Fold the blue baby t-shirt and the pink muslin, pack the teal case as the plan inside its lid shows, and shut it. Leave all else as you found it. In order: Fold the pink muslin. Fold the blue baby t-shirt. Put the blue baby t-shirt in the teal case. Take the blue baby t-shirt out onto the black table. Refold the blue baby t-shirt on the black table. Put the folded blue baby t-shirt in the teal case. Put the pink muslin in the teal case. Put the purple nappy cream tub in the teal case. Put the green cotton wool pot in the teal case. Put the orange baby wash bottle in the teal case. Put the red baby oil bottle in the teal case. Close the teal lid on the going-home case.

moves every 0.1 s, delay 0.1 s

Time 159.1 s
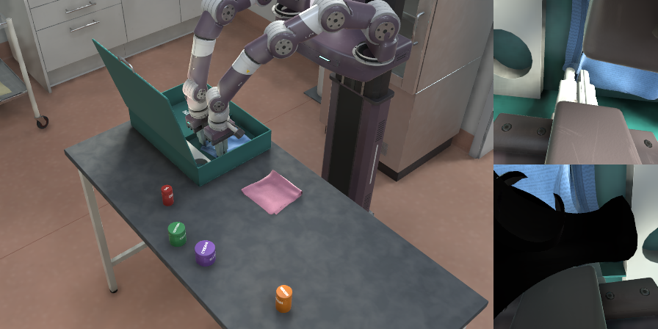C541 R460824648509599507423511437013e475704663 L476820623504600503577495563005e522712630

hold
R501504500499500500495
R501504501499500500500
R501504501
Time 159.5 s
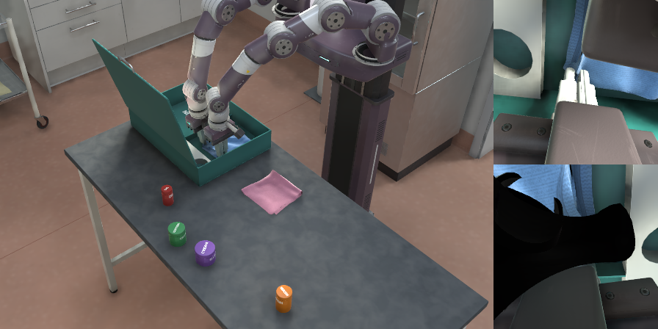C541 R459824648508599507423511437005e476703663 L476820623504600503577495563005e522712630

hold
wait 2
R502497502499500501500 L501496500
R503489503498500502500 L503492501
R505479504498500503500 L505487503499500501500
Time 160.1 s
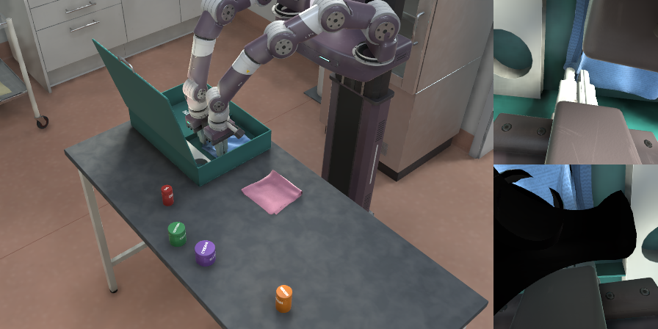C541 R460823648507600506423509437005e476701663 L476819623504600503577495563005e522711631

R506471504498500503500 L507484505
R507468505 L509479506499500501500
R507469505499500501500 L510476506
R507470505499500501500 L510473507
